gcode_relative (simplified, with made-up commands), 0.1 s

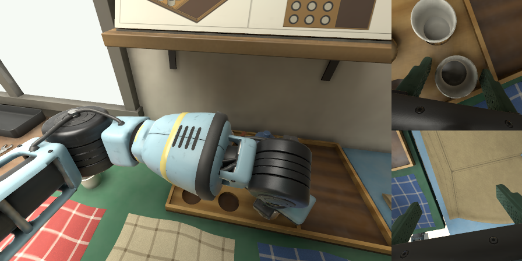R 383 -484 1026, 0 0 -100, 0 -100 0, 110. L 465 -110 827, 36 -24 -90, -54 -84 0, 71. Base. Head 12 40. Camera 231 17 1205, 75 15 -64, 20 -98 0

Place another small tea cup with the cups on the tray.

T2 G91 G1 X-0.1 Y0.5 Z5.0
